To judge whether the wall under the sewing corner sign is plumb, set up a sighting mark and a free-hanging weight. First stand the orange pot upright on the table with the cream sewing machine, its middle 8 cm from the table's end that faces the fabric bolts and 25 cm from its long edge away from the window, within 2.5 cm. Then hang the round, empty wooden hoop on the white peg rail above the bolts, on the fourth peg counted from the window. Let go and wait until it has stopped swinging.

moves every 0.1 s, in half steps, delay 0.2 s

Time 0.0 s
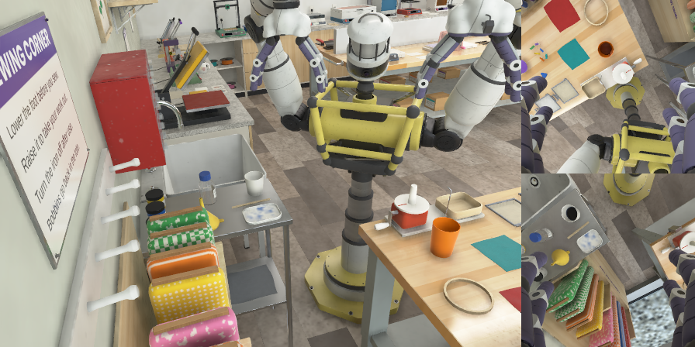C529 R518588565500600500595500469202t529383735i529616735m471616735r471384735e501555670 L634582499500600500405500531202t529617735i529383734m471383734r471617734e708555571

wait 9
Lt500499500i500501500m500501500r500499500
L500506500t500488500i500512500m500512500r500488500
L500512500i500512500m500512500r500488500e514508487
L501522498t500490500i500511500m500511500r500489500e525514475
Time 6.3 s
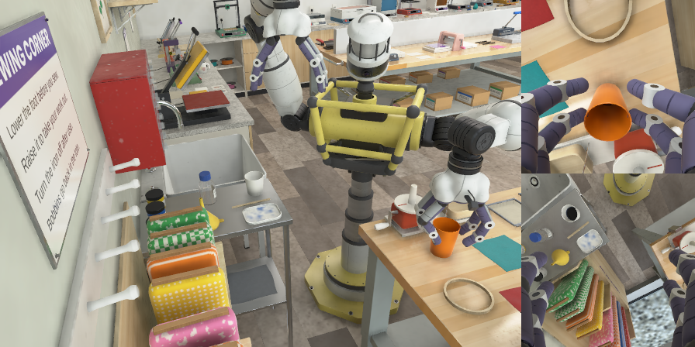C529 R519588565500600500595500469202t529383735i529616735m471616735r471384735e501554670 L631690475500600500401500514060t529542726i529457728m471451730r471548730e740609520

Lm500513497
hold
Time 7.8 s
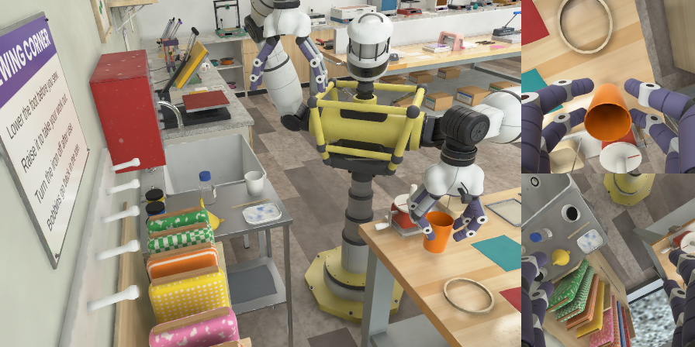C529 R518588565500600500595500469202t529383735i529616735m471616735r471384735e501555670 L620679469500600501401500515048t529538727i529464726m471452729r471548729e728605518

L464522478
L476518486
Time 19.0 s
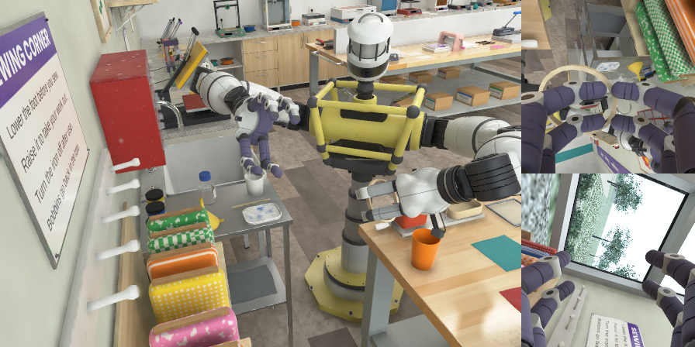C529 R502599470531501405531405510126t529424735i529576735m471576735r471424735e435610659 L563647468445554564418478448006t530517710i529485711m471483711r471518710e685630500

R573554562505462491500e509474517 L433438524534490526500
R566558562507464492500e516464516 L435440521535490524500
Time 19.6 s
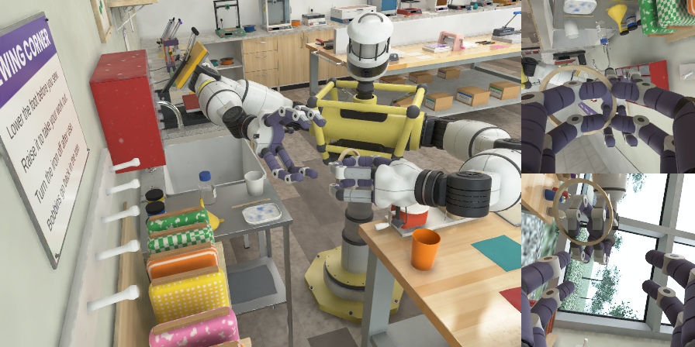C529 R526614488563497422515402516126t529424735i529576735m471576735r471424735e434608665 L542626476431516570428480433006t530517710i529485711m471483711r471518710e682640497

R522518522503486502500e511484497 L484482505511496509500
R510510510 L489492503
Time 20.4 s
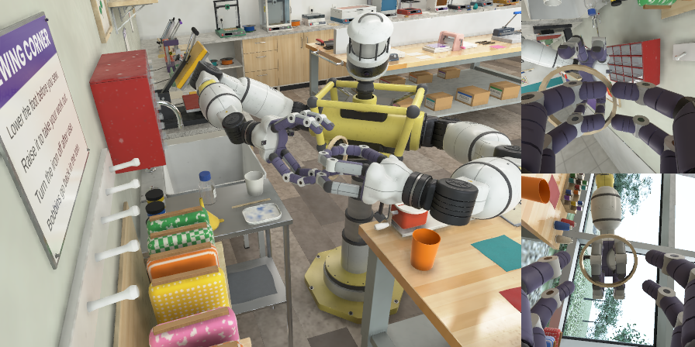C529 R533621496573500432512402513126t529424735i529576735m471576735r471424735e436605664 L534619478427500568433483428006t530517710i529485711m471483711r471518710e682645496

R522500478502498501500
R527500472
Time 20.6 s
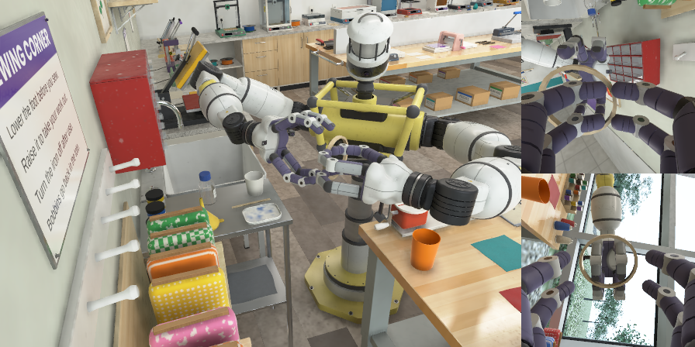C529 R534621495573500432512402513126t529424735i529576735m471576735r471424735e436605664 L534619478427500569433483428006t530517710i529485711m471483711r471518710e682645496

R530498471500498500500
R525500475
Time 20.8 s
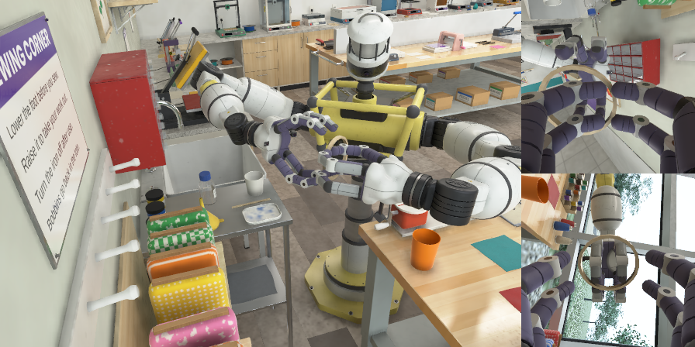C529 R537621492574501433513402512126t529424735i529576735m471576735r471424735e439604659 L534619478427500569432483428006t530517710i529485711m471483711r471518710e682645496

R520500481
R511500488
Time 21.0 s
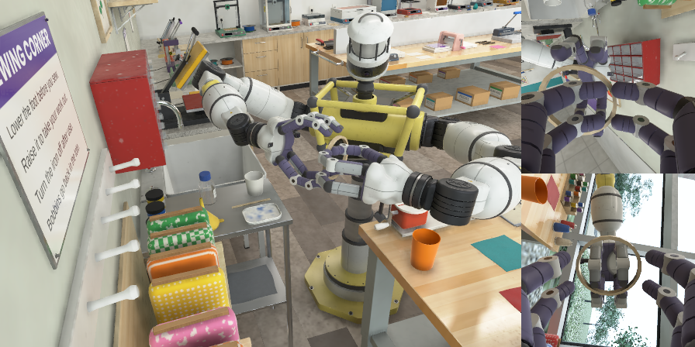C529 R539621490574501433513402512126t529424735i529576735m471576735r471424735e440604657 L534619478427500569433483428006t530517710i529485711m471483711r471518710e682645496

R508500493
R504500497
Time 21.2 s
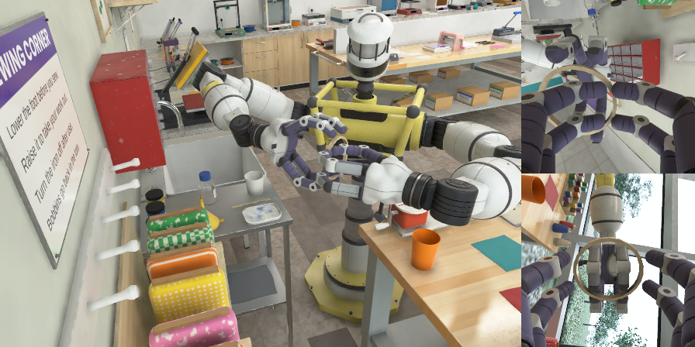C529 R541621488574501433512402513126t529424735i529576735m471576735r471424735e441604655 L534619478427500569432483428006t530517710i529485711m471483711r471518710e682645496

hold
hold
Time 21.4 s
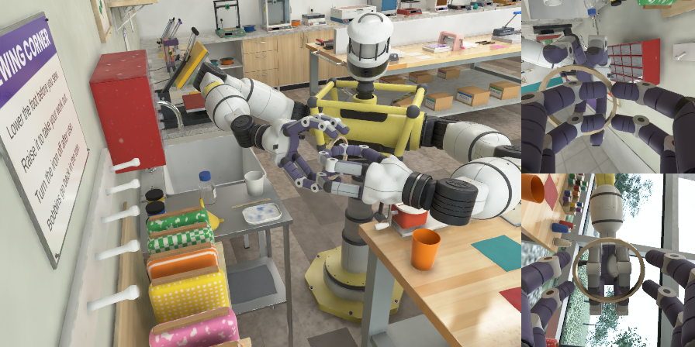C529 R542621487574501433512402513126t529424735i529576735m471576735r471424735e441604654 L534619478427500569433483428006t530517710i529485711m471483711r471518710e682645496

Rt500506500i500494500m500494500r500506500
Rt500512500i500488500m500488500r500512500
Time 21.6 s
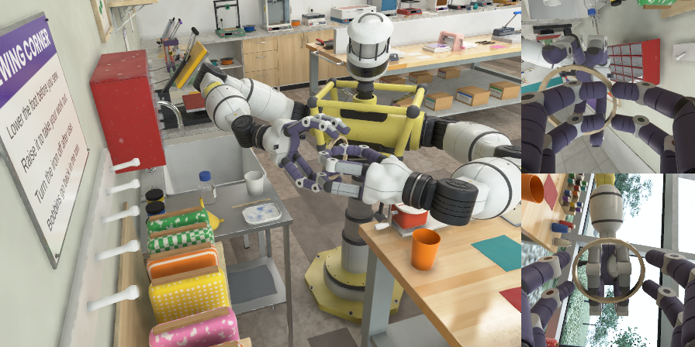C529 R542621487574501433512402513126t529424735i529576735m471576735r471424735e441604654 L534619478427500568433483428006t530517710i529485711m471483711r471518710e682645496

Rt500512500
Rt500511500i500488500m500488500r500512500
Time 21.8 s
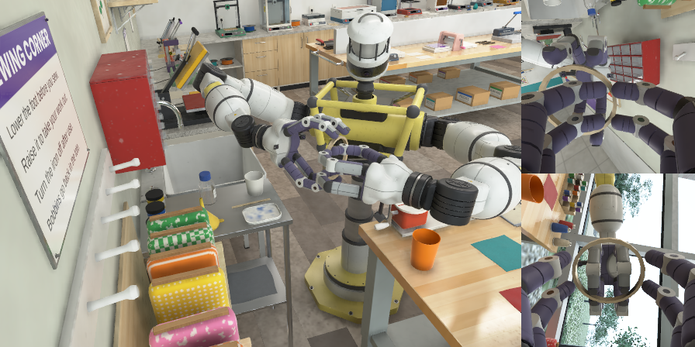C529 R542621487574501433512402513115t529430735i529571735m471571735r471429735e441605654 L534619478427500568433483428006t530517710i529485711m471483711r471518710e682645496

R500502500t500499500i500499500m500499500r500504500
Rt500503499i500495499m500495499r500504499
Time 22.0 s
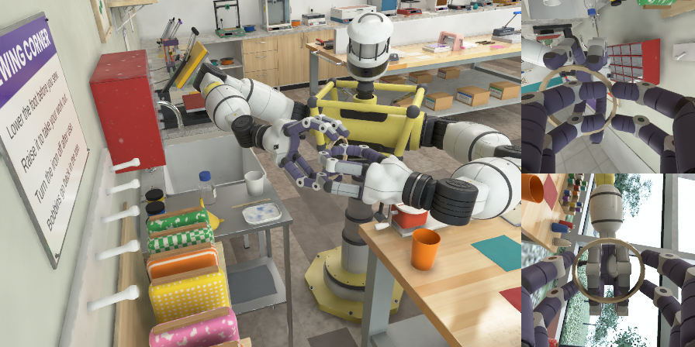C529 R542621487574501433512402513108t529433735i529567735m471569735r471434735e441605654 L534619478427500568433483428006t530517710i529485711m471483711r471518710e682645496

Rt500506499i500491499m500489499r500508499
R500500500t500509499i500487499m500485499r500512499
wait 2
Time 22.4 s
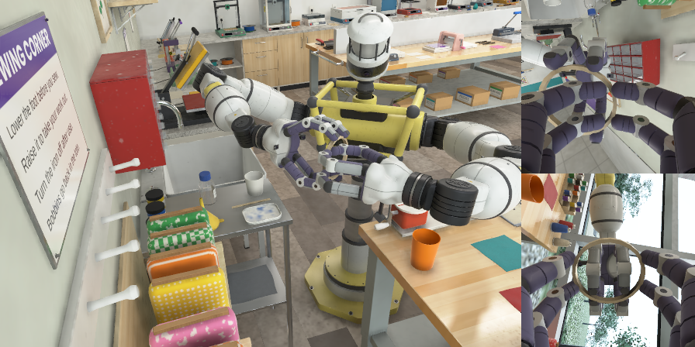C529 R542621487574501433512402513106t530433734i529565734m471568734r471435734e441605654 L534619478427500568433483428006t530517710i529485711m471483711r471518710e682645496

L500500500t500498499i500504498m500505497r500496499
Lt500499500i500501500m500501500r500499500
Lt500502500i500498500m500498500r500502500
Lt500505500i500495500m500495500r500504500
Lt500512502i500487500m500489500r500511500
Lt500509500i500488500m500489500r500510500
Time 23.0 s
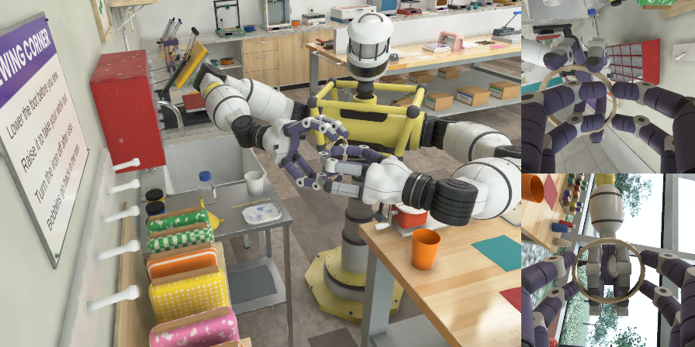C529 R542621487574501433512402513106t530433734i529565735m471568735r471435734e441605654 L534619478427500568433483428008t530518710i529484711m471482711r471519711e682645496

Li500492500m500494500r500506500
Lr500501500
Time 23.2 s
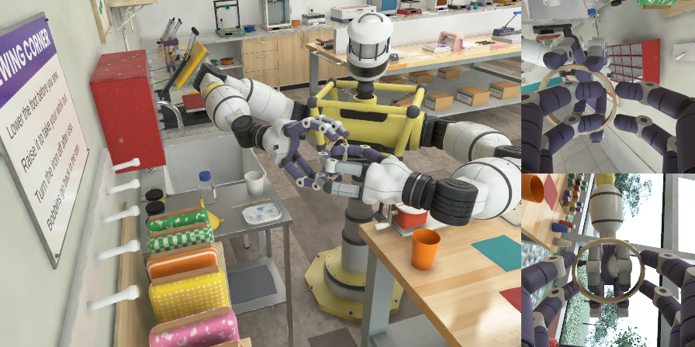C529 R542621487574501433512402513106t530433734i529565735m471568735r471435735e441605654 L534619478427500568433483428023t530525711i529477711m471476711r471525711e682645496

hold
hold
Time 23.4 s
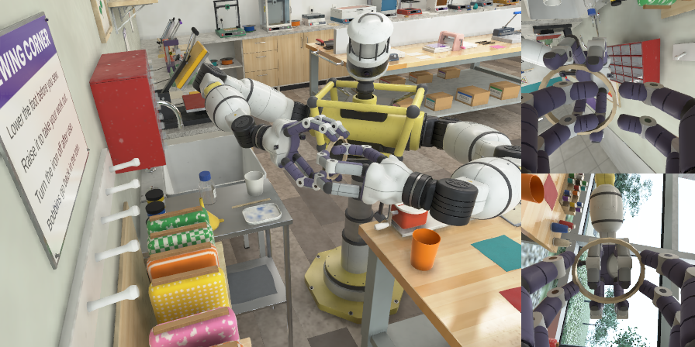C529 R542621487574501433512402513106t530433734i529565735m471568735r471435735e441605654 L534619478427500568433483428030t530528710i529472711m471472711r471528711e682645496

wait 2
L502500497
L506500494
L514500487
L523500479
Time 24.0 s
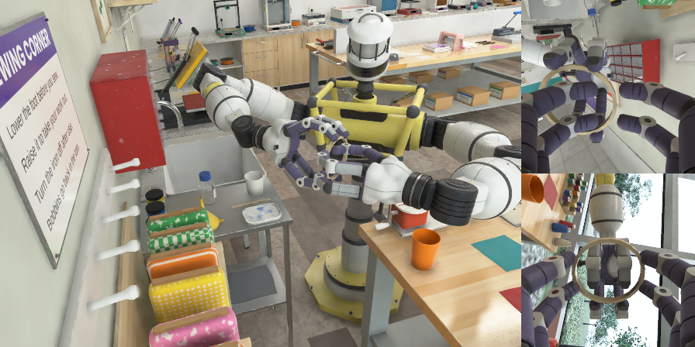C529 R542621487574501433512402513106t530433734i529565735m471568735r471435735e441605654 L534619477427500568433483428030t530528710i529472711m471472711r471528711e682645496

R497502496502502501500e507490499 L534500469
R493504487502504501500e509490496 L540500461
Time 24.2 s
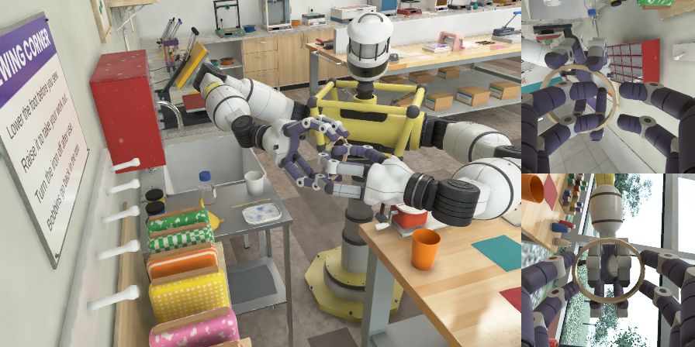C529 R542621487574501433512402513106t530433734i529565735m471568735r471435735e441605654 L536619476427500568433483428030t530528710i529472711m471472711r471528711e683645496

R487506474503508502500 L544500458t500509502i500489505m500489504r500511505
R473514457505512503500 L546500455t500513514i500477524m500477523r500523524
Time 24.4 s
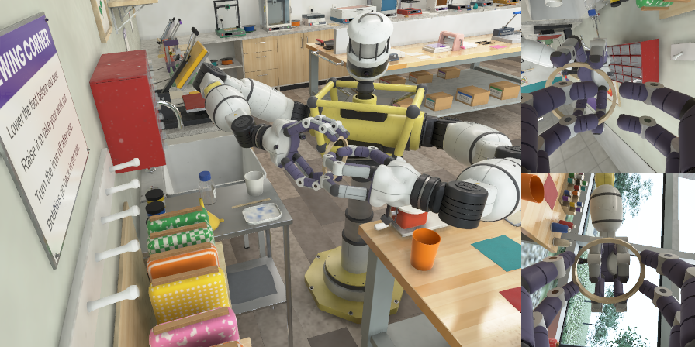C529 R542621487574501433512402512106t530433734i529565735m471568735r471435735e441604654 L539619473427500568433483428030t530528710i529472711m471472711r471528711e683645496

R462518442505518503500 L547500453t500521523i500477522m500477522r500523522
R453522428507522504500 L551500451r500514515
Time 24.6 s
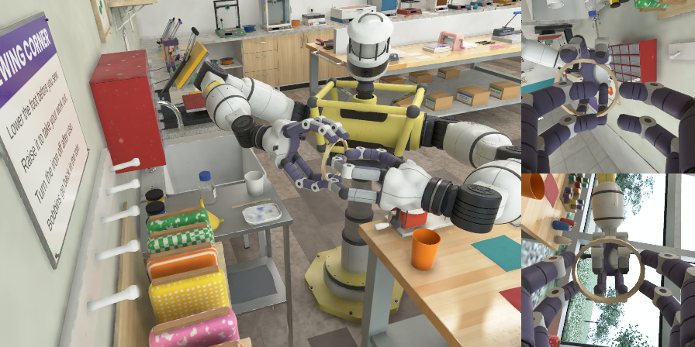C529 R540622483572503430514401510106t530433734i529565735m471568735r471435735e443603652 L545619468427500568433483428041t530533712i529466714m471466714r471533714e683646496

R446526417510528503500 L550500452t500509509m500497504
R442524412510530503500e524496465 L544500458t500505503i500500501
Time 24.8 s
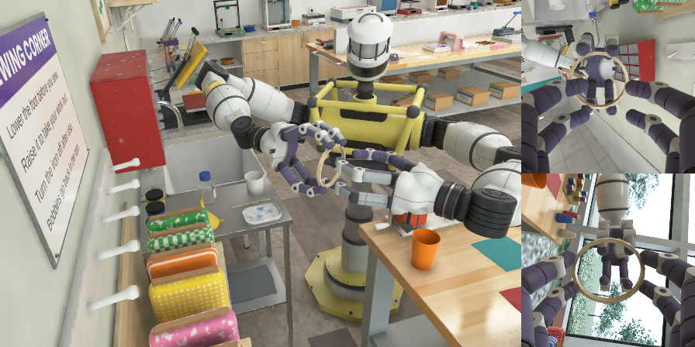C529 R537624478569504427515401508106t530433734i529565735m471568735r471435735e444603651 L549619464427500568433483428066t530542725i529451731m471450731r471549731e683646496

R434524413509534505500e522502464 L534500469t500501500
R427522413507536504500e518510464 L523500479t500501500
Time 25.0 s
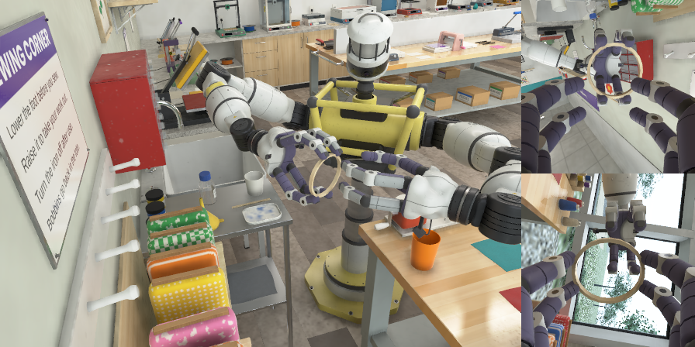C529 R531626470562507422517401504106t530433734i529565735m471568735r471435735e446602647 L554619459427500568433483428078t530550734i529447734m471447734r471553735e681646496

R427520418507536504500e511520465 L510502490
R425520421507536504500e504532461
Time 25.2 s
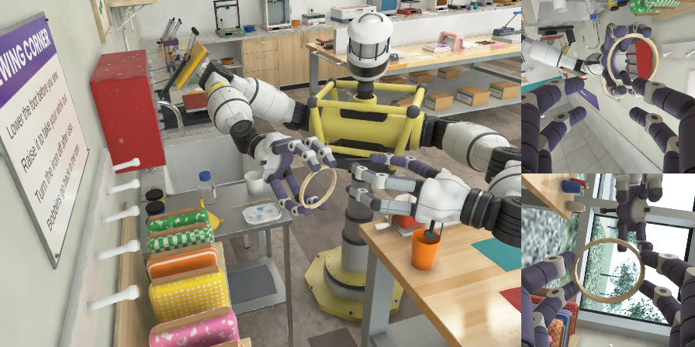C529 R524629460554511416518402499106t530433734i529565735m471568735r471435735e449602643 L558619455427500568433483428080t530553735i529447734m471447735r471553735e680646496

R421516424505538503500e493548459 L500500500
R417512428503540502500e488562456 L500500500
